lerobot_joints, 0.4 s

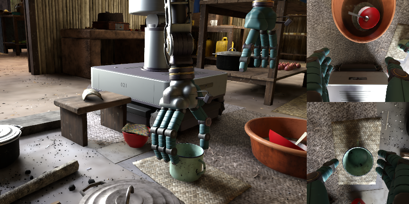R joints 41 110 -13 49 3 0 62, 530 -456 104, 18 -4 -98, -18 -98 0, 146, tips 0 -89 232, 37 85 235, 0 86 235, -37 85 234. L joints 2 91 6 89 87 -26 0, 552 0 366, 0 0 -100, 0 -100 0, 202, tips 0 120 232, 37 -117 234, 0 -117 234, -37 -117 234. Torso joints 23. Camera 1002 -1167 478, -64 73 -25, 74 67 3
{"right_j1.pos": 40.8, "right_j2.pos": 109.6, "right_j3.pos": -12.6, "right_j4.pos": 48.8, "right_j5.pos": 2.8, "right_j6.pos": -0.4, "right_j7.pos": 61.8, "right_grip.pos": 73, "right_thumb_x.pos": 0.0, "right_thumb_y.pos": -88.6, "right_thumb_z.pos": 232.3, "right_index_x.pos": 36.8, "right_index_y.pos": 85.1, "right_index_z.pos": 234.6, "right_middle_x.pos": 0.0, "right_middle_y.pos": 86.1, "right_middle_z.pos": 234.9, "right_ring_x.pos": -36.8, "right_ring_y.pos": 85.3, "right_ring_z.pos": 234.5, "left_j1.pos": 2.5, "left_j2.pos": 90.8, "left_j3.pos": 6.3, "left_j4.pos": 89.5, "left_j5.pos": 87.4, "left_j6.pos": -26.4, "left_j7.pos": 0.1, "left_grip.pos": 100, "left_thumb_x.pos": 0.0, "left_thumb_y.pos": 119.6, "left_thumb_z.pos": 231.8, "left_index_x.pos": 36.8, "left_index_y.pos": -116.9, "left_index_z.pos": 234.5, "left_middle_x.pos": 0.0, "left_middle_y.pos": -116.9, "left_middle_z.pos": 234.5, "left_ring_x.pos": -36.8, "left_ring_y.pos": -116.9, "left_ring_z.pos": 234.5, "t1.pos": 22.8}

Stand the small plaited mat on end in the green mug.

{"right_j1.pos": 43.3, "right_j2.pos": 100.2, "right_j3.pos": -10.4, "right_j4.pos": 71.9, "right_j5.pos": -4.6, "right_j6.pos": -16.9, "right_j7.pos": 63.9, "right_grip.pos": 73, "right_thumb_x.pos": 0.0, "right_thumb_y.pos": -89.4, "right_thumb_z.pos": 232.2, "right_index_x.pos": 36.9, "right_index_y.pos": 84.9, "right_index_z.pos": 234.5, "right_middle_x.pos": 0.0, "right_middle_y.pos": 86.2, "right_middle_z.pos": 235.0, "right_ring_x.pos": -36.9, "right_ring_y.pos": 84.9, "right_ring_z.pos": 234.4, "left_j1.pos": 2.4, "left_j2.pos": 91.0, "left_j3.pos": 6.3, "left_j4.pos": 89.3, "left_j5.pos": 87.2, "left_j6.pos": -26.4, "left_j7.pos": 0.3, "left_grip.pos": 100, "left_thumb_x.pos": 0.0, "left_thumb_y.pos": 119.6, "left_thumb_z.pos": 231.8, "left_index_x.pos": 36.8, "left_index_y.pos": -116.9, "left_index_z.pos": 234.5, "left_middle_x.pos": 0.0, "left_middle_y.pos": -116.9, "left_middle_z.pos": 234.5, "left_ring_x.pos": -36.8, "left_ring_y.pos": -116.9, "left_ring_z.pos": 234.5, "t1.pos": 23.3}
